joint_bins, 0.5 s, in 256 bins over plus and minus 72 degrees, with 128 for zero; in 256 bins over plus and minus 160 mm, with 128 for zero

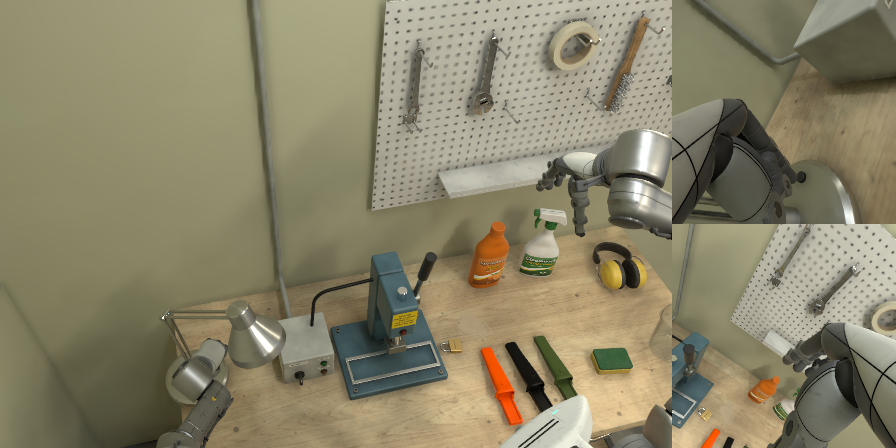R joints 140 74 -79 103 111 -98 62, 498 -201 740, 0 0 -100, 100 0 0, 104, tips 9 -10 133, 25 112 135, 7 113 135, -11 113 131. L joints 57 75 -89 86 58 -9 16, 721 495 80, 25 15 -96, -83 53 -13, 0, tips 23 -48 87, 19 -52 135, 7 -47 80, -11 -43 71. Torso joints 863. Camera -194 399 1560, 66 -17 -73, -24 -97 1

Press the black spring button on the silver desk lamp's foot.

128 128 128 128 128 128 128 255 128 128 128 128 128 128 128 128 128 128 128 128 124 116 134 112 120 128 127 0 128 128 128 128 128 128 128 128 128 128 128 128 128
